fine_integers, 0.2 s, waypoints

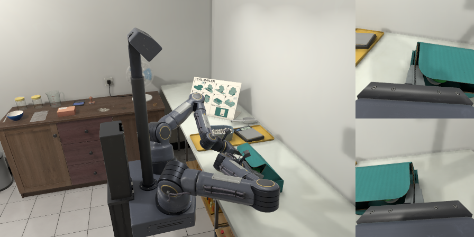R 497 -102 119, 87 -1 -50, -2 -100 -1, 1. L 498 104 118, 87 0 -50, 2 -100 3, 1. Base. Camera -96 -1046 935, 19 88 -43, 97 -23 -4
49656,-10223,11913,27203,-439,15700,143,49815,10389,11846,27097,480,15650,143,0,0,0

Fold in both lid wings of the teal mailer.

48658,-10426,12540,27191,-552,15785,2043,49915,10488,11901,27241,569,15480,0,-1,13,-2
